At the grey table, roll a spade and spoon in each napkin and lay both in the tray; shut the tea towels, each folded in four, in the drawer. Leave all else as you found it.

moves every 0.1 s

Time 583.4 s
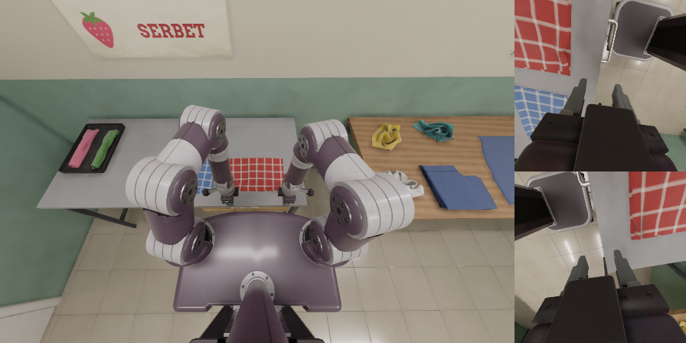C562 R534703318500600500500500600050e536577312 L468703318500600500500500400050e468576323 E500562

B436499501
B433499501
B430499500
B430499500
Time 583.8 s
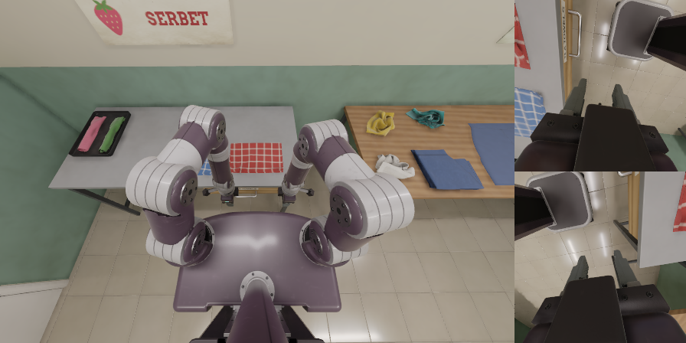C562 R534703318500600500500500600050e536577313 L468703318500600500500500400050e468576324 E500562

B431499500
B432499501
B435499501
B439499500
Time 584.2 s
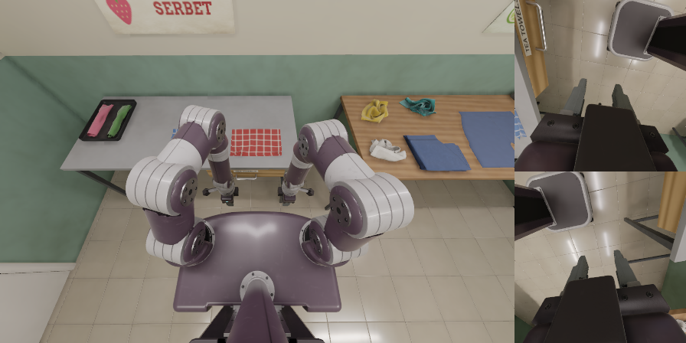C562 R534703318500600501500499600050e536577314 L468703319500600500500500400050e468576324 E500562

B443499500
B447499500
B452500500
B458500501
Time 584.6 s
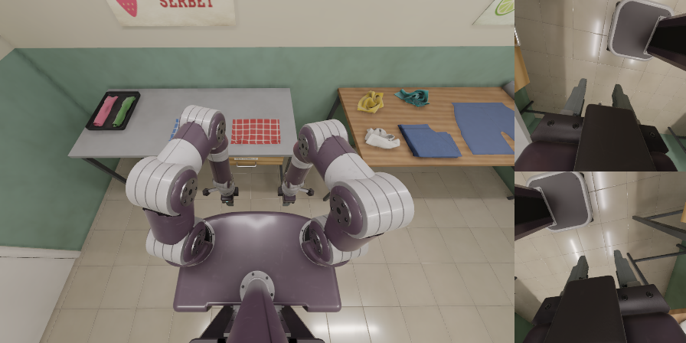C562 R534703318500600501500499600050e536577313 L468703319500600500500500400050e468576323 E500562

B466499501
L500500501 B474499500
B482500500
B490500500
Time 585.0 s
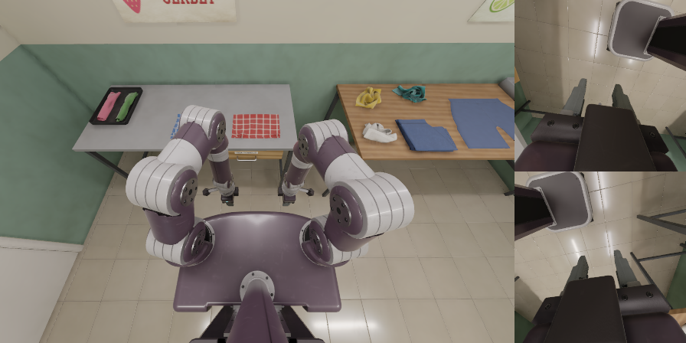C562 R534703319500600501500499600050e536577311 L468703319500600501500501400050e468576322 E500562

hold
R499500502
hold
hold
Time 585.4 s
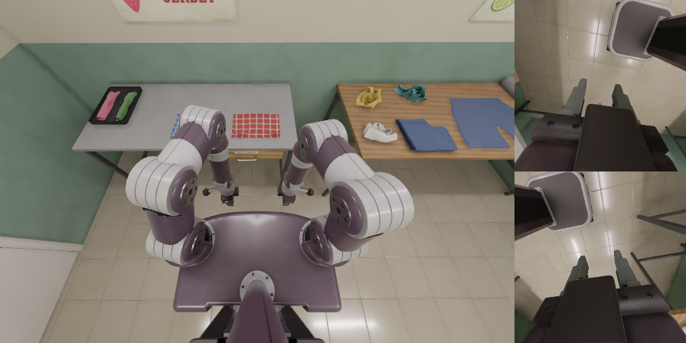C562 R534703318500600500500500600050e536577309 L468704318500600500500500400050e468576319 E500562

hold
hold
R500502499 L500502499
R500508500e500509500 L500509500e500509500
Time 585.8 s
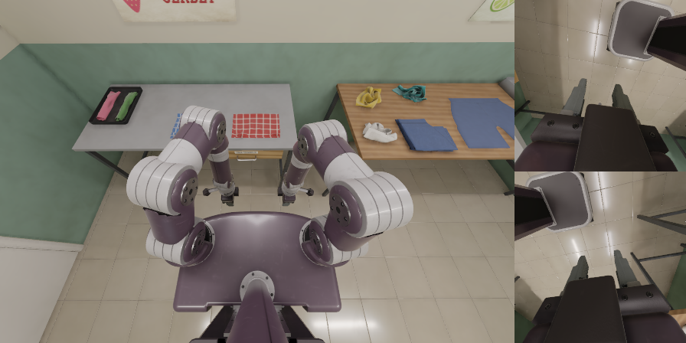C562 R534704318500600500500500600050e536577310 L468704319500600500500500400050e468576321 E500562

R500516500e500516500 L500516500e500516500
R500521499e500522501 L500521499e500522501
R500524499e499524502 L500524499e501524502
R500523499e500524501 L500523499e500524501
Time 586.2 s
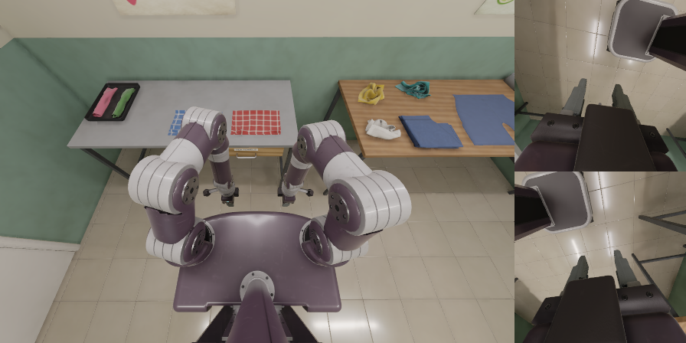C562 R534705318500600500500500600050e536577310 L468705318500600500500500400050e469577321 E500562

R500520499e500521499 L500520499e500520499
R500520499e500521499 L500519499e500520499
R500521499e500522500 L500521499e500522500
R500520500e500521500 L500520499e500521500
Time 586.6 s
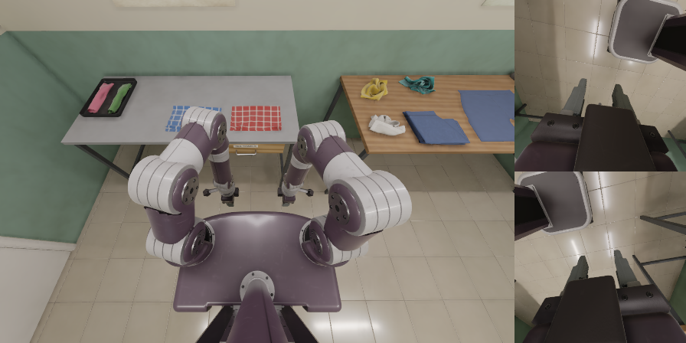C562 R534705318500600500500500600050e536577310 L468705318500600500500500400050e469576321 E500562

R500520500e500521500 L500521499e500521500
R500520499e500520500 L500520500e500520500
R500517498e500518499 L500517499e500518499
R500512499e500514497 L500512499e499513498
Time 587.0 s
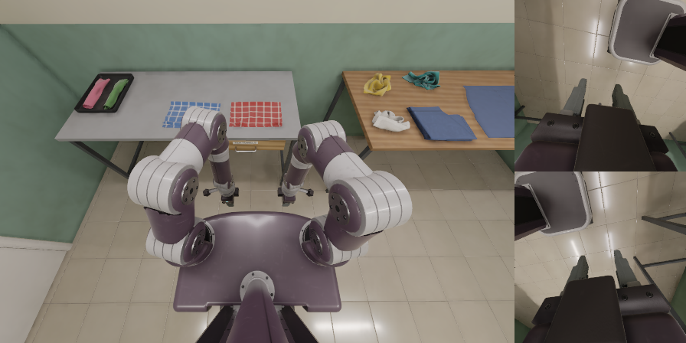C562 R534705318500600500501500600050e536577310 L468705318500600500500500400050e469577320 E500562

R499506499e500507498 L500506499e499507497
Le499502498
hold
hold
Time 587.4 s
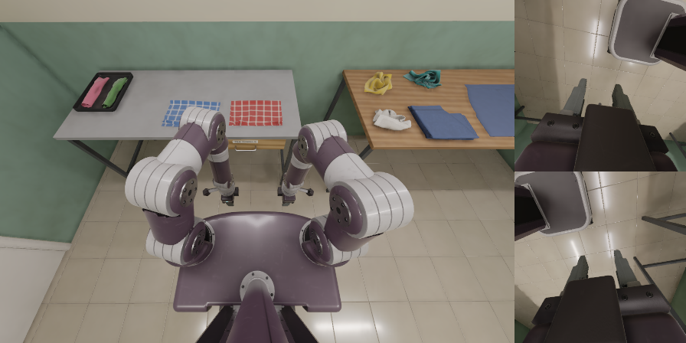C562 R534704318500600500500500600050e536577310 L468704319500600500500500400050e468577320 E500562

hold
R501495500500501500500 L501502509507500500500
R500491500500502500500 L503504519514500500497
R500488500500503500500e500489501 L504505526516500500500e504505498
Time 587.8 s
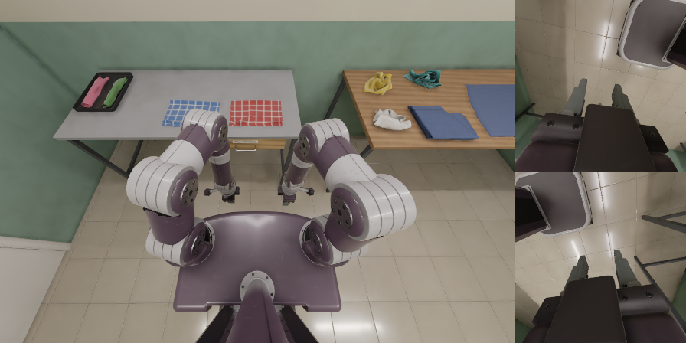C562 R534701318500600500503500600050e536575309 L469705324500599513500513401047e469578319 E500562

R500485501500503500500 L505506533517500500500
R500483502500503500500 L506508539517500500500
R500481502500502500500 L507509542517500500500
R500479502500502500500 L508510547518500500500
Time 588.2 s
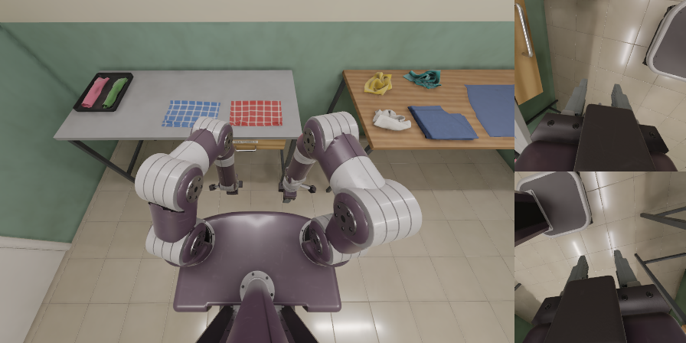C562 R534694320500600501506499600050e537569307 L472710342500593537500537407047e471585321 E500562

R500478503500503500500 L509510549517500500500
R500477502499503500500 L509509550517500500497
R500476503499503500500 L509509551518500500500
R500476503 L508509551518500500500
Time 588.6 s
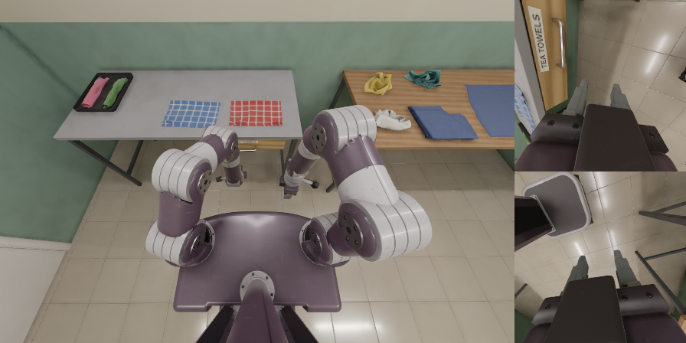C562 R534684321500600500511500599050e538560302 L476715364500581559500559419044e473597324 E500562

R500477502500502500500 L508509549517501500500
R499478502500503500500 L508508547517501500500
R499480502500503500500 L507507543517500500500
R499482501499502500500 L507506538517500500497
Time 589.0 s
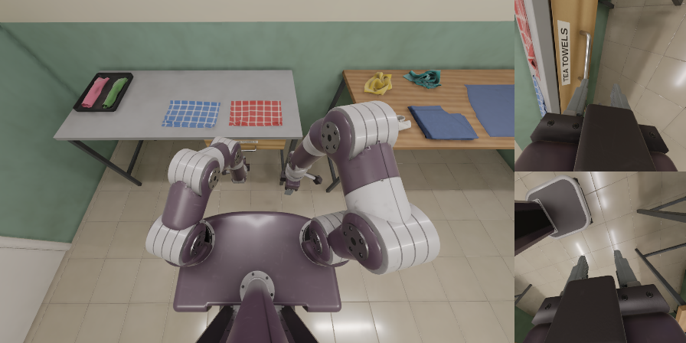C562 R534674322500600500515500599050e540553296 L479719385500563577499577437044e474612327 E500562

R500485501499502500500 L506504533517500499500
R500488501500503499500 L505502527517500499500
R500490500 L503501521517500500500
R500494500500501500500 L502499511510500500500
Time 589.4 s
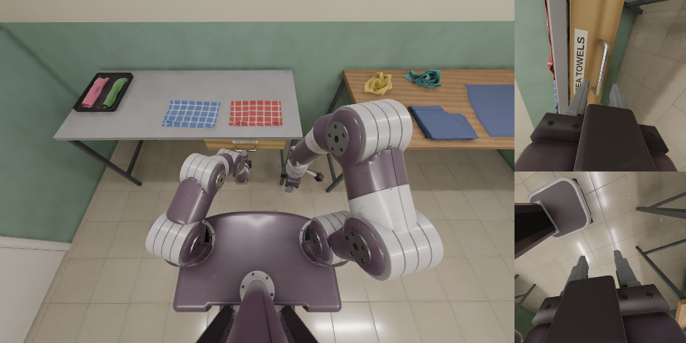C562 R534669323500600500518500598050e540550293 L481721396500544590499590456041e474628326 E500562

hold
L500499500501501500500
hold
hold
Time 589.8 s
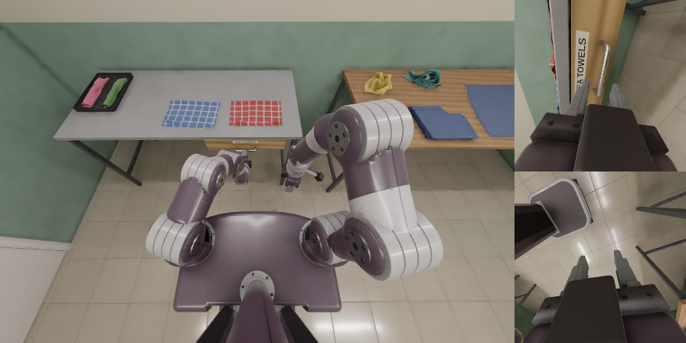C562 R534669323500600500518500598050e541549292 L481720396501542591499591458041e474629326 E500562

L500499499
hold
L500500501500500500496
L500505509
L500510518500500500495
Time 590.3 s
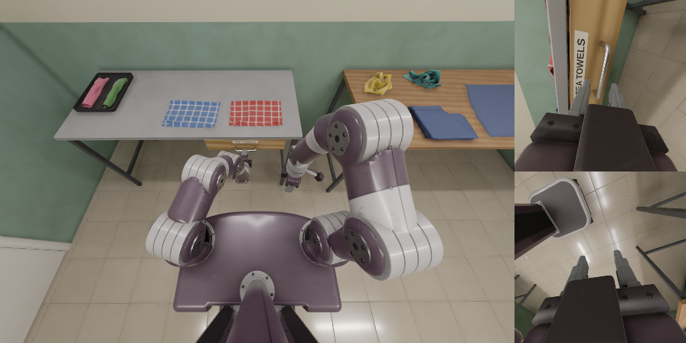C562 R534669323500600500518500598050e541550293 L481722399501542591499591458034e474631326 E500562

L500512522
L500512523
L500509519
L500507514
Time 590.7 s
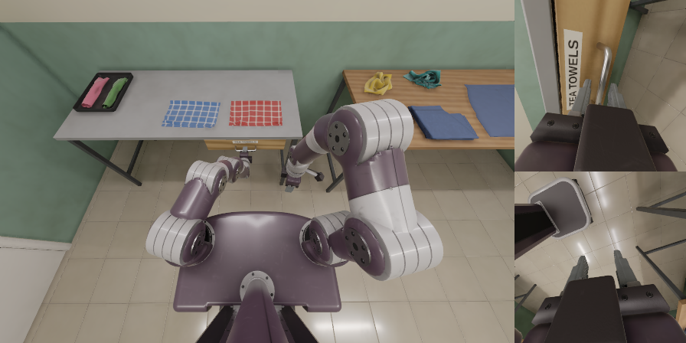C562 R534669323500600500518500598050e541549292 L482727409501542591499591458034e472640326 E500562

L500504510
L500502506500500500497
L500500503500500500497
hold
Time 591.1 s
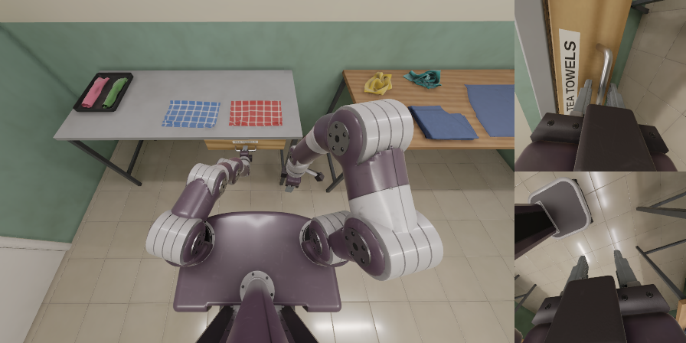C562 R534669323500600500518500598050e541550292 L482728411501543591499591458031e471643326 E500562

hold
L499499499500500500469
hold
hold
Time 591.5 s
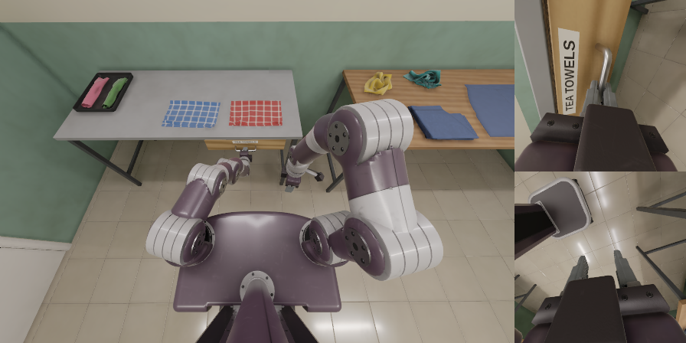C562 R534669323500600500518500598050e541550292 L481729411501543590500590457012e471643326 E500562

hold
hold
R499499499
hold
hold
L500497500501500501500
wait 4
L500497498
L500498495
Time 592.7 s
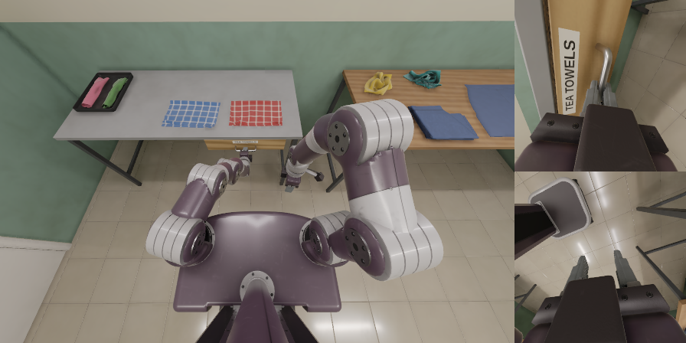C562 R534669323500600500518500598050e541549292 L482729411501543590500590457012e471643326 E500562

L500498491
L500498486
L500498481
L500498478
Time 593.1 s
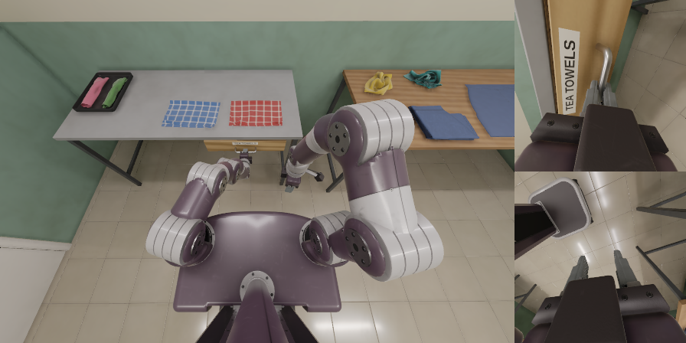C562 R534669322500600500518500598050e541549291 L482729406501542591500591458012e472642325 E500562

L500498476
L500498473
L500498469
L500498466
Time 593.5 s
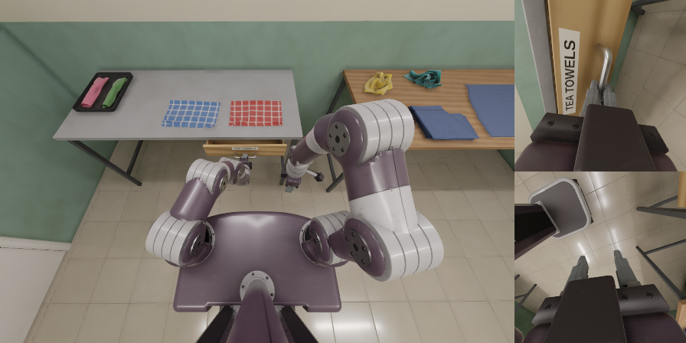C562 R534669322500600500518500598050e541549291 L482729396501542591500591458012e474638323 E500562

L499498465
L499498465
L499498464
L499498464
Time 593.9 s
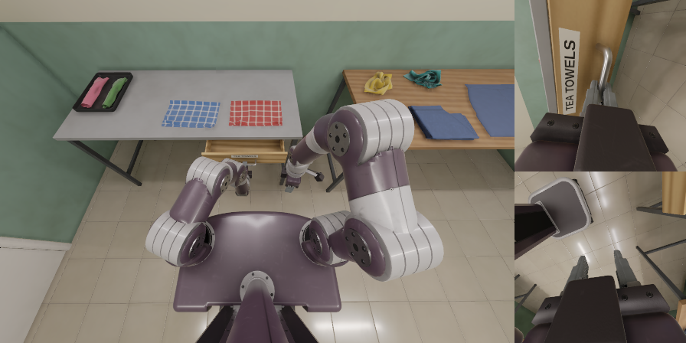C562 R534669322500600500518500598050e540549291 L481729382501542591500591458012e477636320 E500562

L499498465
L499499467
L499499468
L499499471
